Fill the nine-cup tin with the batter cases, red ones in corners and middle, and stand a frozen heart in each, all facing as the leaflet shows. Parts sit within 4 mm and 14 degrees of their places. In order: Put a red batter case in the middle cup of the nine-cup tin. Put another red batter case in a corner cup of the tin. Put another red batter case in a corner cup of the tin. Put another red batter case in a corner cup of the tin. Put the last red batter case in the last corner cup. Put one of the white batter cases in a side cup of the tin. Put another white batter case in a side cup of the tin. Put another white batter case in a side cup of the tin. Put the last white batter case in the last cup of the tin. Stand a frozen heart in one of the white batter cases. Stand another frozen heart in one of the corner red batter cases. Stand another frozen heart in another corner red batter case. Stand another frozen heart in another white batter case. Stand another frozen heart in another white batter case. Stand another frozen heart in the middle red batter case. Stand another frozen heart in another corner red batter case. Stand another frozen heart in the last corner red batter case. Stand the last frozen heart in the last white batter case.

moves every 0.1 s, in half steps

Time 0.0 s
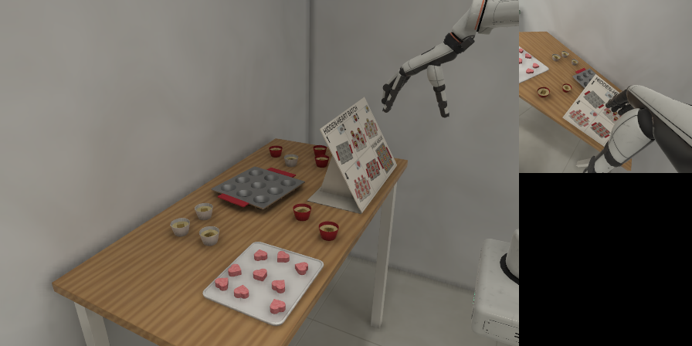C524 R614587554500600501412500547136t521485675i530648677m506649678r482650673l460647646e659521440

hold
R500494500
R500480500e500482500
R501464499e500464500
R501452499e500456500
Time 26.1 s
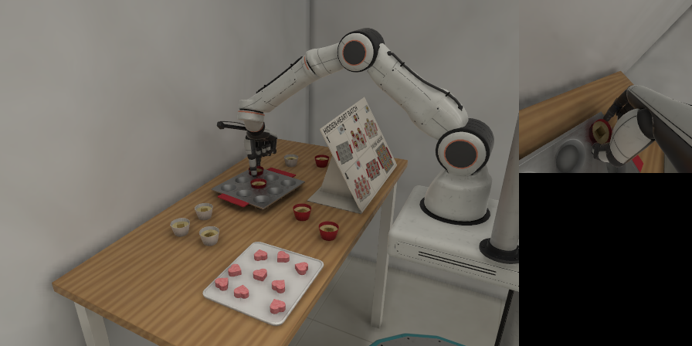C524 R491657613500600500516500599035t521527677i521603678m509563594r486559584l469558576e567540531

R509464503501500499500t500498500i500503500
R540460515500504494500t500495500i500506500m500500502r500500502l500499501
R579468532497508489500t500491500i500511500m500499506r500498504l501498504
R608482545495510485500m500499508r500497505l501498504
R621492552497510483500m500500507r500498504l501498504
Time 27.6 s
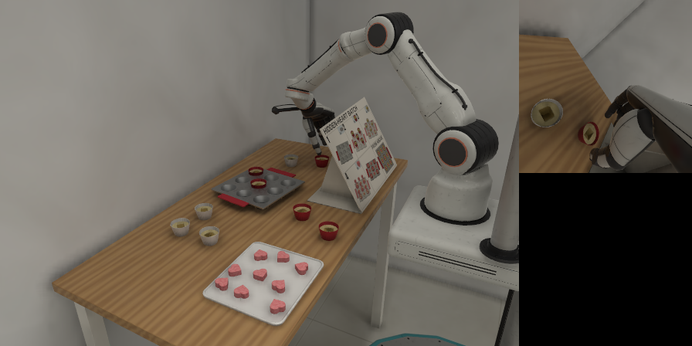C524 R556647639528595489534500594051t521516677i521616678m509562605r486557594l469556585e587532543

hold
hold
R501498499
hold
R501502499t500503500i500497500
R500518497t500505500i500495500
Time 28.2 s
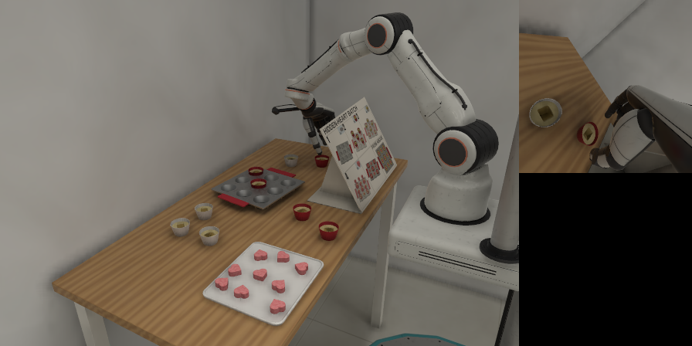C524 R556647639529595489534500594051t521517677i521615678m509562605r486557594l469556585e586532544

R498534496i500495500
R498540496t500504500i500495500
R499534499t500504500i500495500
R500524497t500504500i500495500
R501516499t500504500i500495500
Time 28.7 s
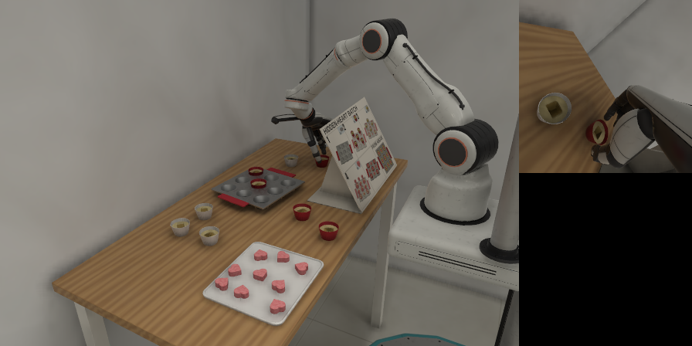C524 R555657639529595489534500594039t521524677i521607678m509562605r486557594l469556585e584536546

R501508499t500505500i500495500
R501502499t500505500i500495500
Rt500505500i500495500
Rt500501500i500499500
Rt501504499i501496499m500500498r500500498l501500498
Rt501505499i501495499m500500495r500500496l501501496
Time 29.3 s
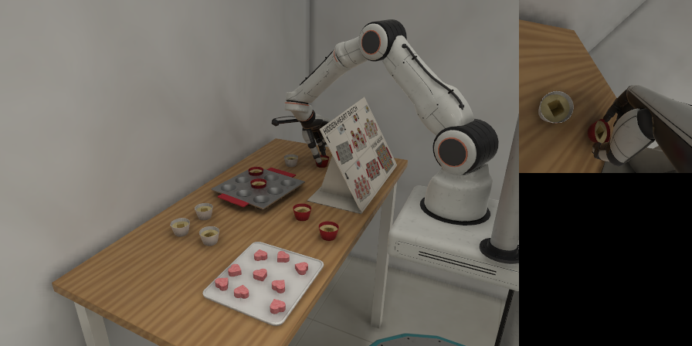C524 R555658639529595489534500594033t521528677i521603678m509562605r486557594l469556585e583537546

R501496499t500506499r500500496
R501484499m500500495r500500496l501500496
R498468493m500500496r500500496l500500497
R479460467500502500500m500500496r500501496l500501497
R457458438500504500500m500501497l500501497
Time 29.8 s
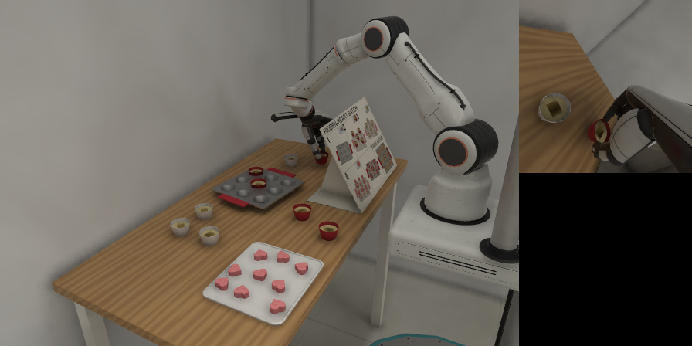C524 R555654638529595489534500594032t521529677i522602678m509562597r486557587l470556579e584534544

R442466416500506500500r499501498
R436478405499506499500m500501498r499502498
R431484398499506499500
R431484398499506499500
R433484399
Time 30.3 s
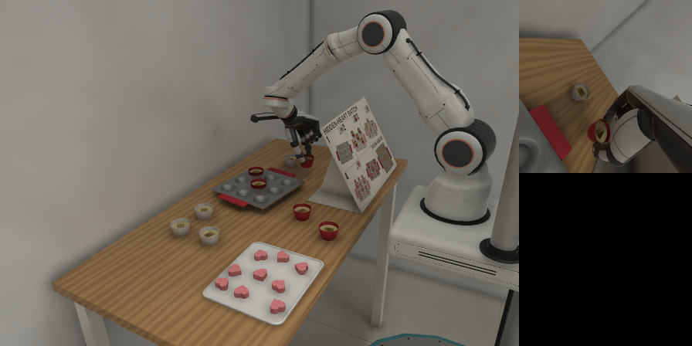C524 R536646612528595489540499592032t521529677i522602678m509563594r486559584l469557576e578530531

R433484402497504500500
R443490414497504500500
R453496430497504500500
R466500449
R479502470
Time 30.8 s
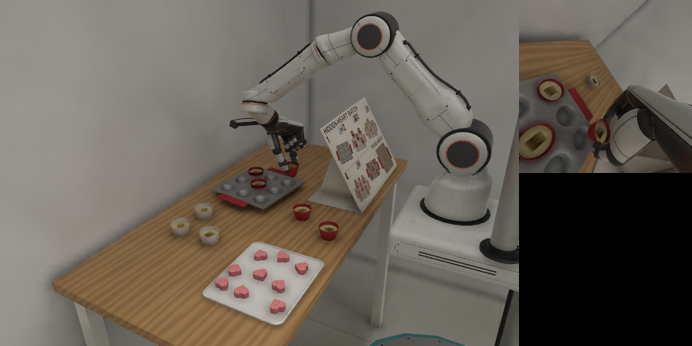C524 R521644591528595488542498591032t521529677i522602678m509563594r486559584l469557576e572530523

R492502485
R500500494
hold
hold
hold
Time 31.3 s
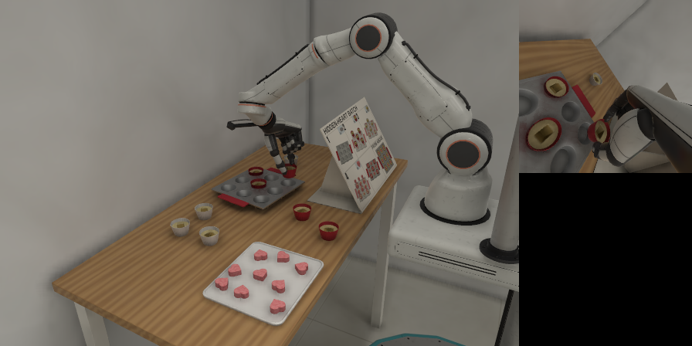C524 R520645588528595487542500591032t521529677i522602678m509563594r486559584l469557576e572531523

R500520500
R500540500
R500546500t502505499
R501538499
R501528499
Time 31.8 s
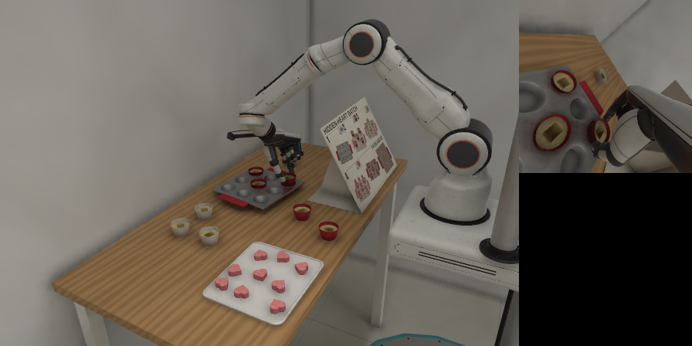C524 R519655588528595487542500591032t523529676i522602678m509563594r486559584l469557576e568534524

R501520499
R501512499
R503504500t499505500
R503502500
hold
